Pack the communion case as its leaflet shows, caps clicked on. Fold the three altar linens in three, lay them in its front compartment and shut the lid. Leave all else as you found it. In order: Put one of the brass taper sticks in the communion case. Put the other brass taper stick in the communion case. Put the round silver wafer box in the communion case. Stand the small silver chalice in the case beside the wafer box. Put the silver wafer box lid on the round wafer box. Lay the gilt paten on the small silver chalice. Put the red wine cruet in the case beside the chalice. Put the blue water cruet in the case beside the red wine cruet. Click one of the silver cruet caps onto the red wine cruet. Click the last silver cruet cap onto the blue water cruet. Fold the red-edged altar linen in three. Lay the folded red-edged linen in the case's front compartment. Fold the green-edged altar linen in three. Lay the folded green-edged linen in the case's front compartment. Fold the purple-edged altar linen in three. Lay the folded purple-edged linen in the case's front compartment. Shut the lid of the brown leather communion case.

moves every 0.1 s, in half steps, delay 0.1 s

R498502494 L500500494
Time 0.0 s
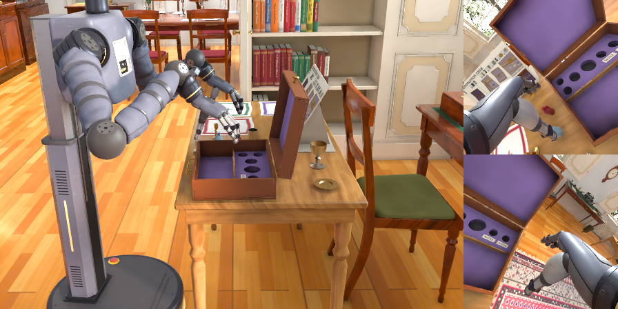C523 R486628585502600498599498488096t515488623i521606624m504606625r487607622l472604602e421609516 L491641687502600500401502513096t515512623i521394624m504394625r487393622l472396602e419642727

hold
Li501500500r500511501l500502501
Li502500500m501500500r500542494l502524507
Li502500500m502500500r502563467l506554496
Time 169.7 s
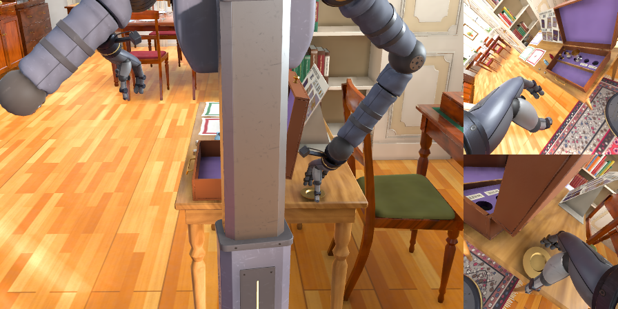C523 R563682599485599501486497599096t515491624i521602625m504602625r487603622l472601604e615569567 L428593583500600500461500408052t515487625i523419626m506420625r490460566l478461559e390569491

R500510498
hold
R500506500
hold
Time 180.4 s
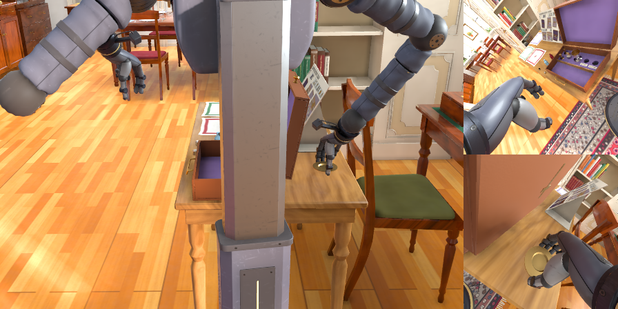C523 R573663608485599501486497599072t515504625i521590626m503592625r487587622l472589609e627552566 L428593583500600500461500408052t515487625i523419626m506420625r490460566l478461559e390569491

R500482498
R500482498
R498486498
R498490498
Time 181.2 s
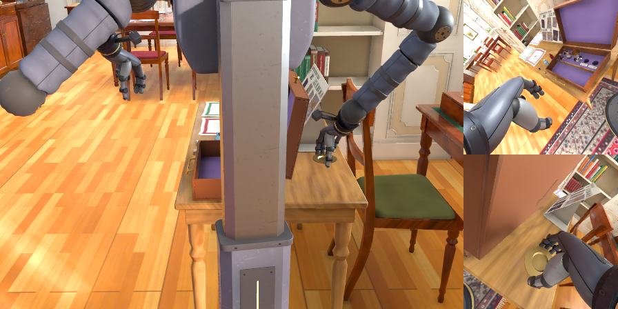C523 R572657608485599501486497599072t515504625i521590626m503592625r487587622l472589609e629548566 L428593583500600500461500408052t515487625i523419626m506420625r490460566l478461559e390569491

hold
hold
R500502496
R500502494
R500502492i499491501m502494500r501498500
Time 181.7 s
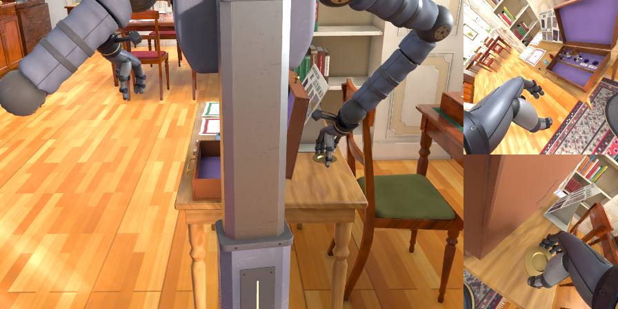C523 R572657607485599501486497599072t515504625i521590626m503592625r487587622l472589609e629548566 L428593583500600500461500408052t515487625i523419626m506420625r490460566l478461559e390569491

R500502488
R498502480
R498502476
R500502472
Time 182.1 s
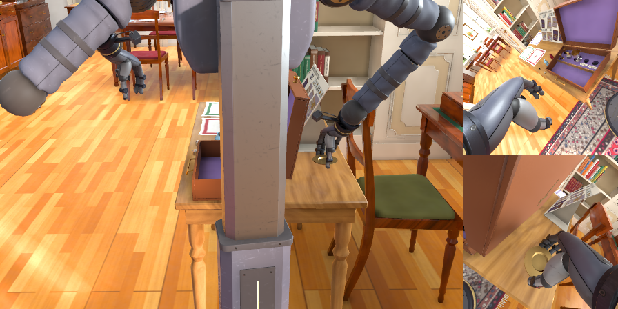C523 R572657604485599501486497599072t515504625i521591626m505592625r488587622l472589609e630548565 L428593583500600500461500408052t515487625i523419626m506420625r490460566l478461559e390569491

R500502472
R498502470
R498502470t501516500m500494500
R500502470
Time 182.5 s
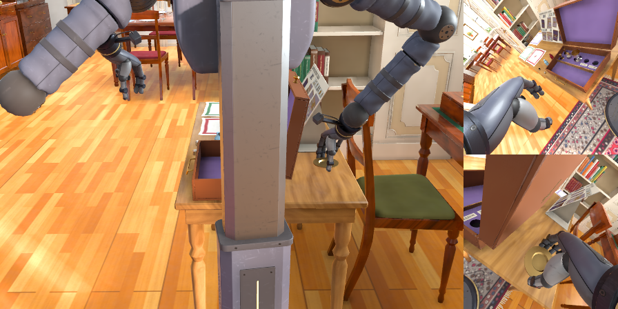C523 R571657598485599501486497599072t515504625i521591626m505592625r488587622l472589609e630548562 L428593583500600500461500408052t515487625i523419626m506420625r490460566l478461559e390569491

R500502470
R498502470
R498504470
R498504472
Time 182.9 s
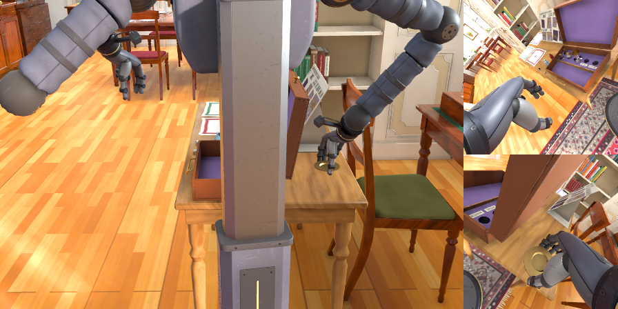C523 R571657591485599501486497599072t515504625i521591626m504592626r488587622l472589609e631549560 L428593583500600500461500408052t515487625i523419626m506420625r490460566l478461559e390569491

R498502470
R498502470
R500502470
R500502472e502496500
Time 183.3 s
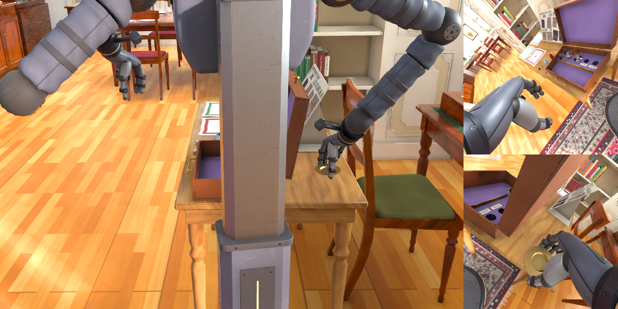C523 R571657585485599501486497599072t515504625i521591626m504592626r488587622l472589609e631549558 L428593583500600500461500408052t515487625i523419626m506420625r490460566l478461559e390569491

R498502470
R496502474
R496502472
R494502474
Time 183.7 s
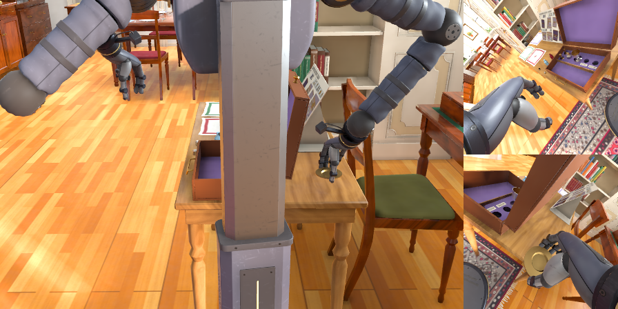C523 R570657579485599501487497599072t515504625i521591626m504592626r488587622l472589609e631550558 L428593583500600500461500408052t515487625i523419626m506420625r490460566l478461559e390569491

R492502476
R490502480
R488504480500502500500
R486502482
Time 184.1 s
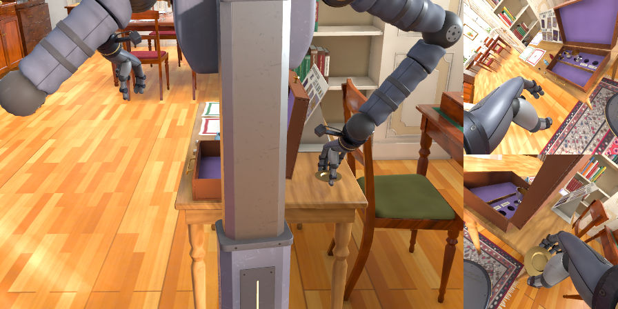C523 R568657573485599501487497599072t515504625i521591626m504592626r488587622l472589609e631552557 L428593583500600500461500408052t515487625i523419626m506420625r490460566l478461559e390569491

R484502484
R482502486
R482502486500502500500
R480502490
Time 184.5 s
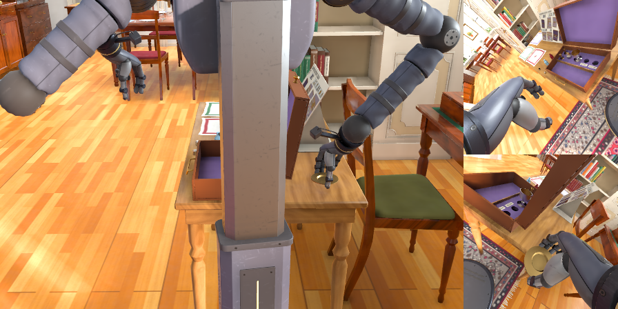C523 R564657570485599501488497599072t515504625i521591626m504592626r488587622l472589609e629555556 L428593583500600500461500408052t515487625i523419626m506420625r490460566l478461559e390569491

R476502492500502500500
R474502492500502500500
R474502492498504500500
R472502496
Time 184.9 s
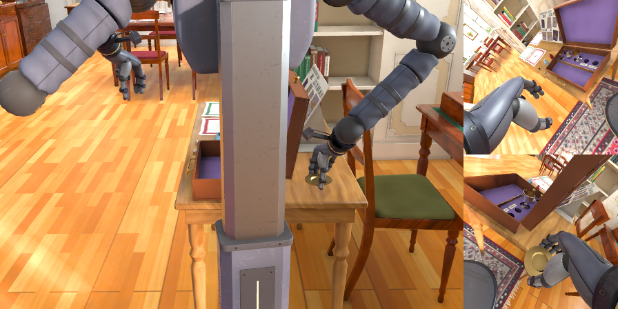C523 R559657568485599502490497599072t515504625i521591626m504592626r488587622l472589609e627559557 L428593583500600500461500408052t515487625i523419626m506420625r490460566l478461559e390569491

R472502498500502498500
R472502498e484518508
R470502496500504500500e484518508
R470502498e484518504
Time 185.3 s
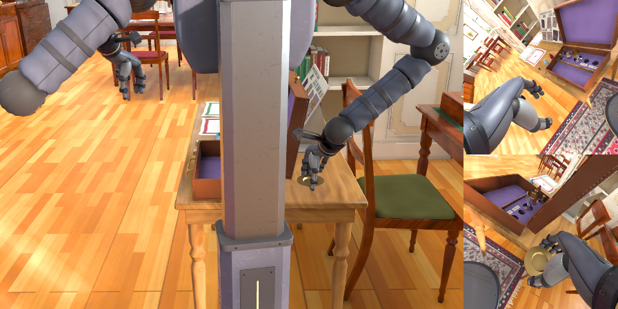C523 R553657568486599502491497600072t515504625i521591626m504592626r488587622l472589609e624563558 L428593583500600500461500408052t515487625i523419626m506420625r490460566l478461559e390569491

R472502496500502500500e486518502
R474502496500502500500e486518502
R474502496500502500500e488516502
R480502498e490510502
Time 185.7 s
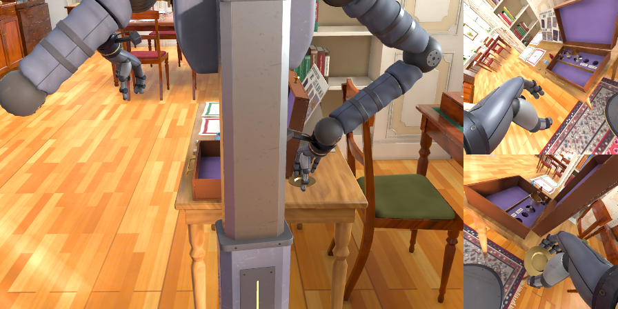C523 R547657567486599502494497600072t515504625i521591626m504592626r488587622l472589609e620568558 L428593583500600500461500408052t515487625i523419626m506420625r490460566l478461559e390569491

R484502500500502500500
R490502500
R494502500
hold
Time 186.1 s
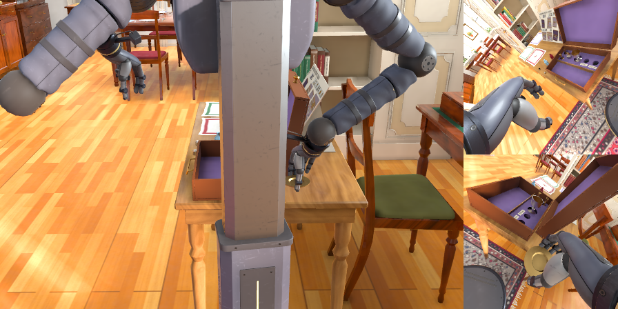C523 R544657567486599502495497600072t515504625i521591626m504592626r488587622l472589609e618570559 L428593583500600500461500408052t515487625i523419626m506420625r490460566l478461559e390569491

hold
hold
R498502500t499516499i500491500m500494500
R494502500500502500500
R490502500
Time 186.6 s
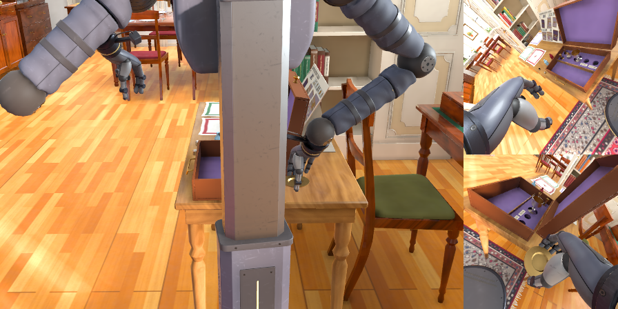C523 R543657567486599502495497600072t515504625i521590626m504592626r488587622l472589609e618570559 L428593583500600500461500408052t515487625i523419626m506420625r490460566l478461559e390569491

R486502498500504500500
R482502498500506500500
R478500498500506500500
R474500500500506500500
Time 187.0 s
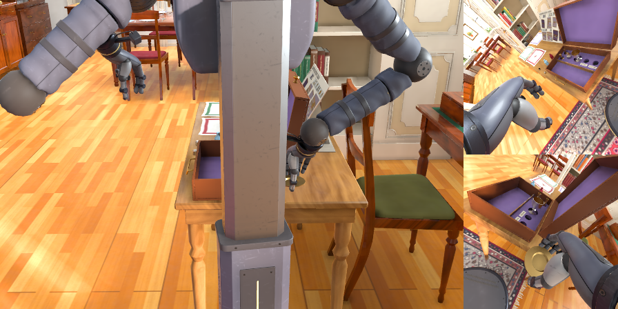C523 R539657567486599503499497600072t515504624i521590626m504592626r488587622l472589609e615573558 L428593583500600500461500408052t515487625i523419626m506420625r490460566l478461559e390569491

R470502500500506500500
R470502500500506500500
R470500500500506500500e476520504
R472500504500508500500e476518506
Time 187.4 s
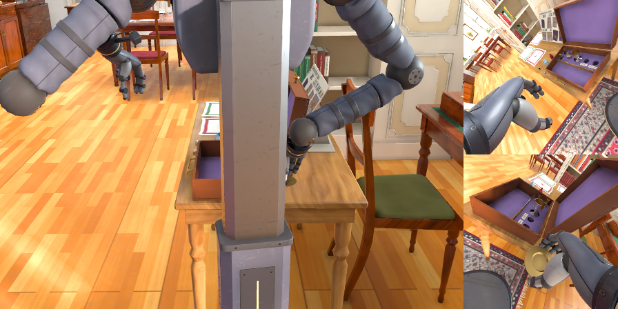C523 R532656567486599503504497600072t515504624i521590626m504592626r488587622l472589609e610578558 L428593583500600500461500408052t515487625i523419626m506420625r490460566l478461559e390569491

R472502506500508500500t501516500
R472502506500508500500
R472500506500508500500
R472500508500508500500
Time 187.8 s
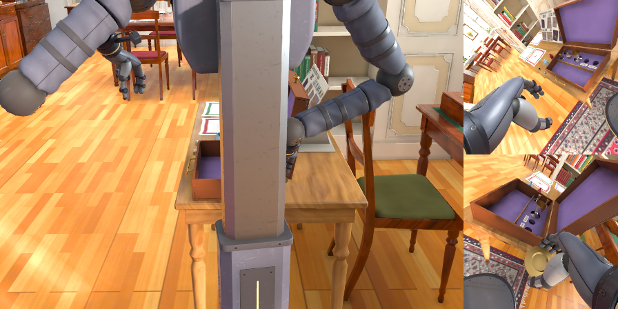C523 R526656568486599504510497599072t515504624i521590626m504592626r488587622l472589609e604582558 L428593583500600500461500408052t515487625i523419626m506420625r490460566l478461559e390569491

R472502510502510500500
R474502510500510500500
R474500512500508500500
R474500514500508500500e472512508
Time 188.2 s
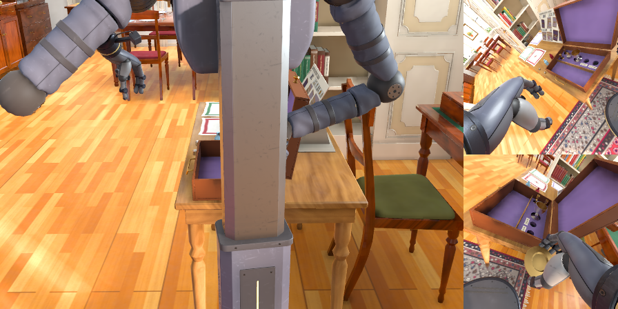C523 R520656571486599505517497599072t515504624i521590626m504592626r488587622l472589609e598586558 L428593583500600500461500408052t515487625i523419626m506420625r490460566l478461559e390569491

R474502514500510500500
R474502514500510500500
R474500514500510500500
R476500514500510500500
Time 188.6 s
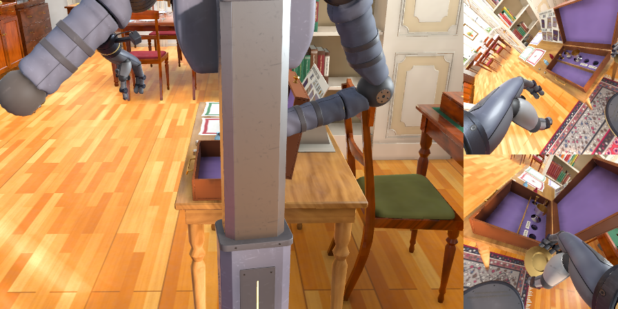C523 R515656574487599506524497597072t515504624i521590626m504592626r488587622l472589609e592589558 L428593583500600500461500408052t515487625i523419626m506420625r490460566l478461559e390569491

R478500514500508500500
R478500516500508500500
R480500520500510500500
R480500520500510500500
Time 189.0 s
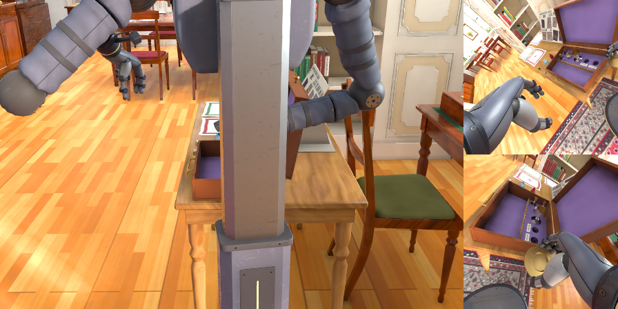C523 R510655578487599507531497595072t515504624i521590626m504592626r488587622l472589609e586592559 L428593583500600500461500408052t515487625i523419626m506420625r490460566l478461559e390569491

R482500520500510500500
R484500520500510500500e478504510
R484500520500508500500e478504512
R486500524502508500500e480504510
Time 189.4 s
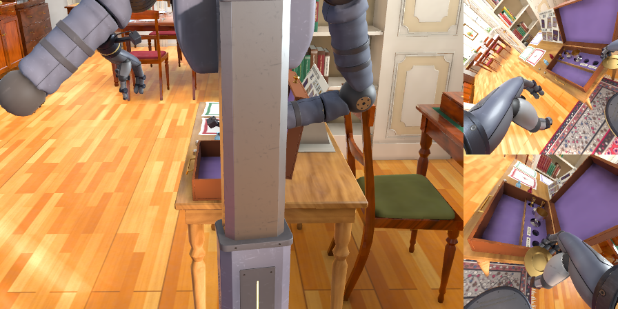C523 R506655583488599508538497593072t515504624i521590626m504592626r488587622l472589609e581593560 L428593583500600500461500408052t515487625i523419626m506420625r490460566l478461559e390569491

R488500524500510500500
R490500526500510500500
R490500526500508500500
R490500526500508500500
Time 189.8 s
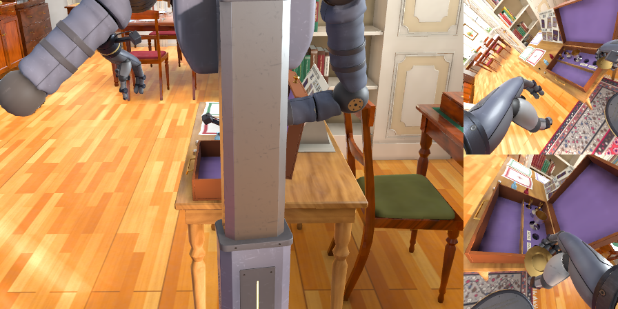C523 R504655588488599509544497590072t515504624i521590626m504592626r488587622l472589609e577594561 L428593583500600500461500408052t515487625i523419626m506420625r490460566l478461559e390569491

R492500528500510500500
R492498528500510500500
R492498528500510500500
R494500528500510500500
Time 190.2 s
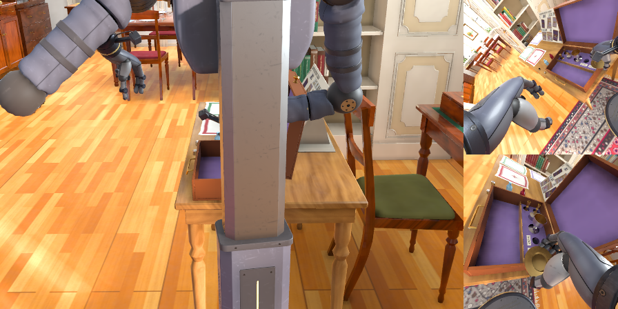C523 R502654595489599509551497586072t515504624i521590626m504592626r488587622l472589609e574594563 L428593583500600500461500408052t515487625i523419626m506420625r490460566l478461559e390569491

R494500528502510500500e484496516
R492498528502508500500
R492498528500508500500
R494500526500510500500
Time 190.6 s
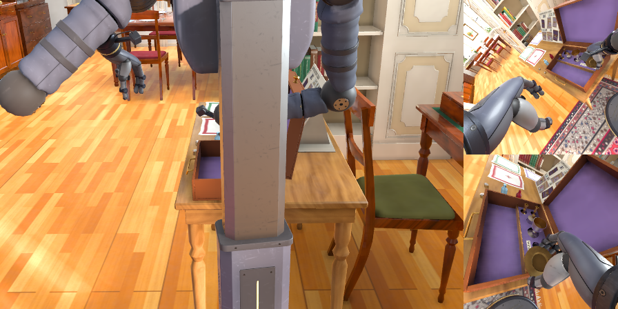C523 R501653601490599511557497582072t515504624i521590626m504592626r488587622l472589609e570594565 L428593583500600500461500408052t515487625i523419626m506420625r490460566l478461559e390569491

R494500524500508500500
R496500520500506500500
R496500516500506500500
R498502510
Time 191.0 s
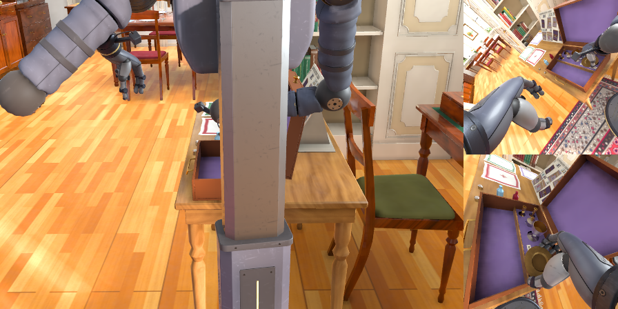C523 R500653606491599511561497579072t515504624i521590626m504592626r488587622l472589609e567593566 L428593583500600500461500408052t515487625i523419626m506420625r490460566l478461559e390569491

R498500506
hold
Rt502516500
hold
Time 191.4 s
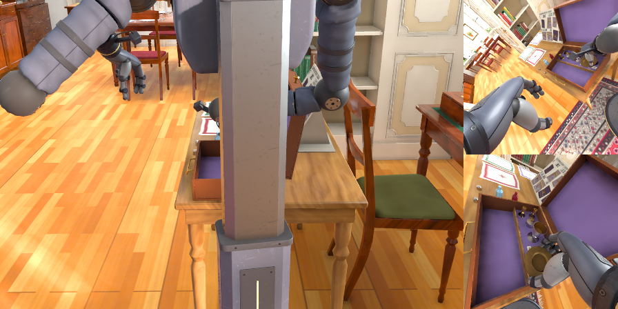C523 R500653606491599511561497579072t516504624i521590626m504592626r488587622l472589609e566593567 L428593583500600500461500408052t515487625i523419626m506420625r490460566l478461559e390569491

hold
R500502502500502500500
hold
R500502504500504500500
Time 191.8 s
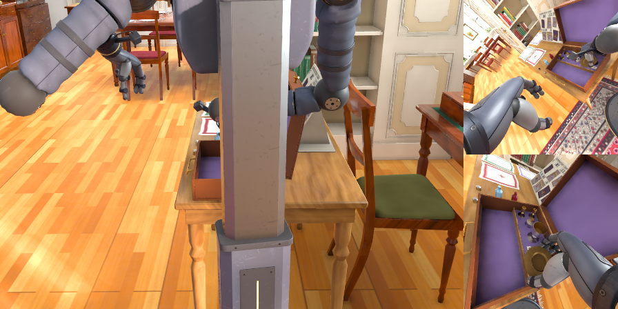C523 R499653607491599511562497578072t517503624i521590626m504592626r488587622l472589609e566593567 L428593583500600500461500408052t515487625i523419626m506420625r490460566l478461559e390569491

R500502508500506500500t499516500
R500502510500510500500
R500500512500512500500
R498500514500512500500
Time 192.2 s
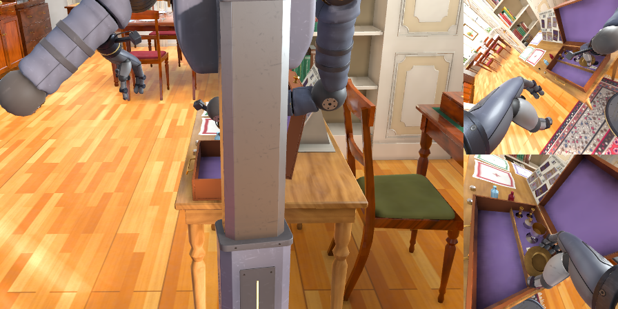C523 R500653609491599512567497574072t516503624i521590626m504592626r488587622l472589609e564594567 L428593583500600500461500408052t515487625i523419626m506420625r490460566l478461559e390569491

R500500516500512500500
R500500516500512500500
R500500516500514500500
R498500516500514500500
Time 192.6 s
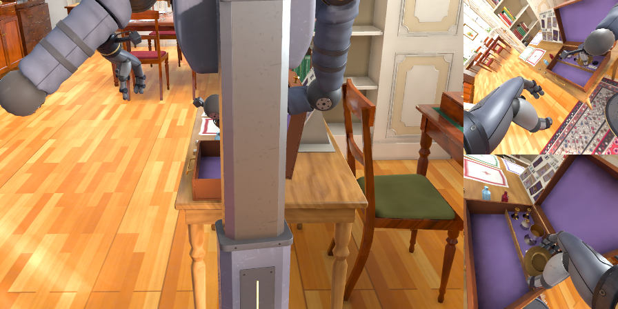C523 R500652612492599512574497567072t516503624i521590626m504592626r488587622l472589609e560594567 L428593583500600500461500408052t515487625i523419626m506420625r490460566l478461559e390569491

R500500516500514500500
R498500516500514500500
R500500516500512498500e484494512
R500500514500512500500e486494512
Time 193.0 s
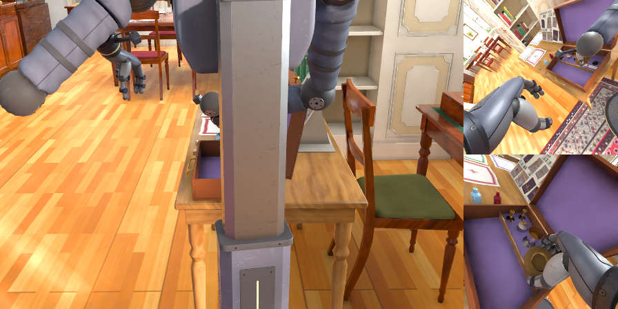C523 R500652616494599513581497559072t516503624i521590626m504592626r488587622l472589609e556593569 L428593583500600500461500408052t515487625i523419626m506420625r490460566l478461559e390569491

R500500514500514500500
R500500516500514500500
R498500516500514500500t498516500m500495499
R498500516500514500500
